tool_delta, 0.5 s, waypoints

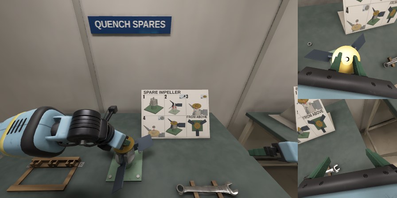R 421 336 241, 7 82 57, 99 0 -12, 110. L -106 361 321, 28 82 50, 87 1 -49, 33. Base. Head 7 27. Camera 520, 0 45 89, 100 0 0

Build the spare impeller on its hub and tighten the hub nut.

R500499499500500500500 L493500509500500500467 B500500500
